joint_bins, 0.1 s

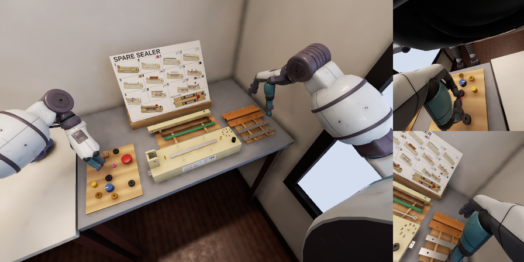R joints 16 53 14 119 46 -83 23, 584 -510 1021, 0 0 -100, 99 -15 0, 119, tips 21 -14 152, 30 130 154, 6 130 155. L joints 75 35 -67 79 99 -104 -110, 644 170 890, -1 0 -100, 90 45 -1, 1, tips 24 -41 133, 27 -70 136, 9 -54 82. Torso joints 524. Base. Head -24 48. Camera 153 -31 1497, 61 -27 -75, -41 -91 0

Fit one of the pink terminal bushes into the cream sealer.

128 128 128 128 128 128 128 255 128 128 128 128 128 128 128 128 128 131 123 124 132 129 127 130 1 128 128 128 128 128 128 128 128 128 128 128 128 128 128 128
